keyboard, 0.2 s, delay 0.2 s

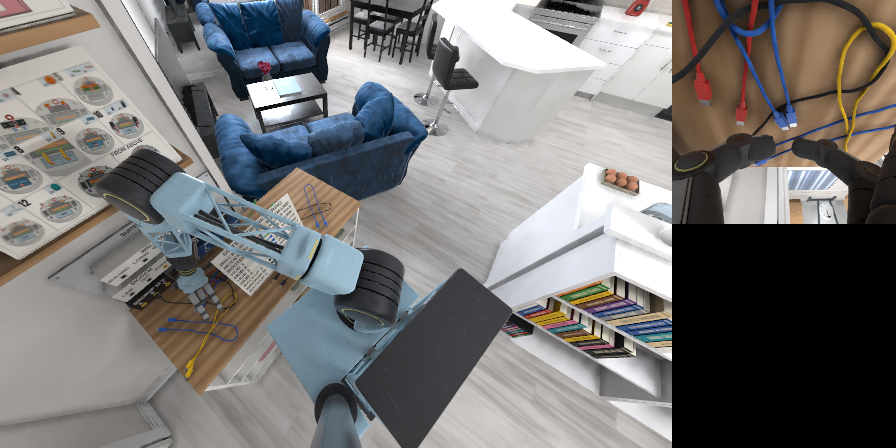R -616 1007 263, -18 91 -36, 82 -6 -57, 17, tips 0 -21 158, 30 125 157, 0 19 160, -30 125 157. Base. Camera 1898, 0 84 54, 100 0 0

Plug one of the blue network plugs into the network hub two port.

> d1 f2 q1
